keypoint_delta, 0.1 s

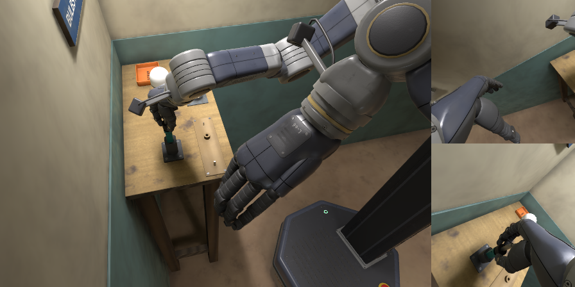R -124 502 463, -1 100 -1, -62 0 78, 16, tips 14 30 124, 24 60 125, 6 62 125, -10 41 58, -21 40 52. L 60 345 194, 0 100 0, 91 0 42, 96, tips 15 12 123, 21 -106 124, 4 -106 125, -13 -107 122, -28 -104 102. Base. Camera 619, 0 78 62, 100 0 0

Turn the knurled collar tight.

R499500499486501509519501494t502511497i499494498m500495498r500501499l500500500 L500500500 B500500500
